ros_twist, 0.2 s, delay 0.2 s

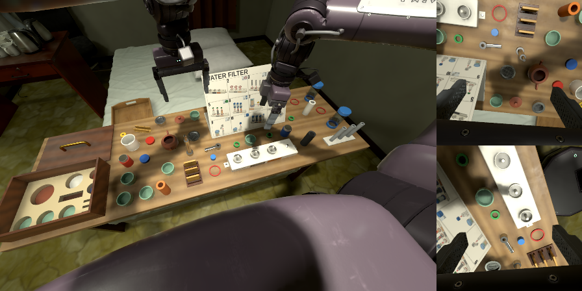R 432 -299 1043, -3 10 -99, -93 36 6, 110. L 510 -52 1133, 0 0 -100, 0 100 0, 110. Base. Camera 122 -25 1428, 51 -17 -84, -31 -95 0

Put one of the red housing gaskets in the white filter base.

right_twist: {linear: {x: 0.006, y: -0.048, z: 0.029}, angular: {x: -0.14, y: -0.05, z: 0.00}}
right_gripper: {position: 0.110}
left_twist: {linear: {x: 0.000, y: 0.000, z: 0.000}, angular: {x: 0.00, y: 0.00, z: 0.00}}
left_gripper: {position: 0.110}
cmd_vel: {linear: {x: 0.000, y: 0.000}, angular: {z: 0.00}}
